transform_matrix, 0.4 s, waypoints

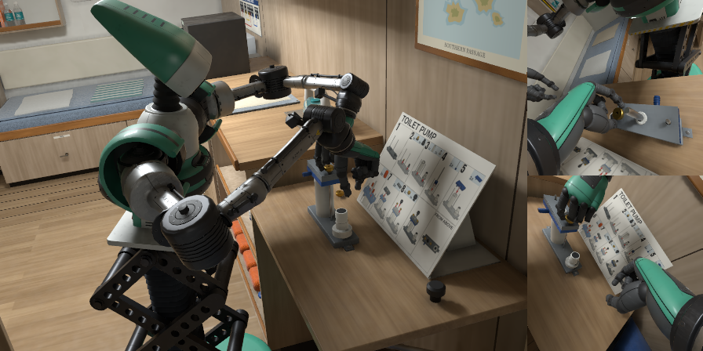R 490 -142 1043, 0 -1 -100, 65 76 -1, 10, tips 15 29 124, 15 65 125, 7 43 74, -10 40 66, -22 39 59. L 442 93 991, -2 0 -100, 58 82 -1, 4, tips 0 -34 124, 31 -61 125, 7 -45 70, -10 -42 62, -21 -41 56. Base. Camera 434 -1132 1550, -13 90 -42, 99 9 -10
right matrix: -0.763 0.646 -0.002 0.490 0.646 0.763 -0.005 -0.142 -0.002 -0.006 -1.000 1.043; gripper: 0.010; thumb: 0.015 0.029 0.124; index: 0.015 0.065 0.125; middle: 0.007 0.043 0.074; ring: -0.010 0.040 0.066; little: -0.022 0.039 0.059
left matrix: -0.817 0.577 -0.015 0.442 0.577 0.817 0.001 0.093 0.013 -0.008 -1.000 0.991; gripper: 0.004; thumb: 0.000 -0.034 0.124; index: 0.031 -0.061 0.125; middle: 0.007 -0.045 0.070; ring: -0.010 -0.042 0.062; little: -0.021 -0.041 0.056
base: 0.000 0.000 0.000

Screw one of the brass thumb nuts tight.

right matrix: -0.763 0.646 -0.002 0.490 0.646 0.763 -0.006 -0.142 -0.002 -0.006 -1.000 1.043; middle: 0.006 0.044 0.074
left matrix: -0.816 0.578 -0.015 0.442 0.578 0.816 0.001 0.093 0.013 -0.008 -1.000 0.991; gripper: 0.017; thumb: 0.017 -0.025 0.124; index: 0.014 -0.069 0.125; middle: 0.007 -0.045 0.069; little: -0.022 -0.041 0.056
